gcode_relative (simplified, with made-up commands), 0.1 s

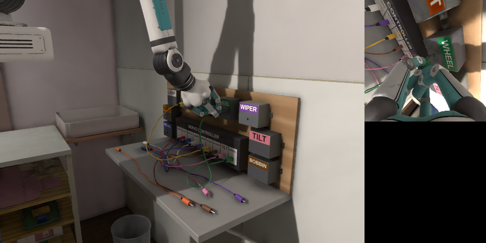R 641 -138 232, 73 7 -68, 24 -96 15, 13, tips 0 -12 148, -20 6 98, 6 15 151, -9 13 146, 10 3 129. Base. Camera 85 -833 415, 51 83 -24, 85 -53 -2

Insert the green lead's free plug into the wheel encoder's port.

G91 G1 X2.8 Y1.1 Z1.1 A-0.5 B-0.1 C-1.5 S0.0
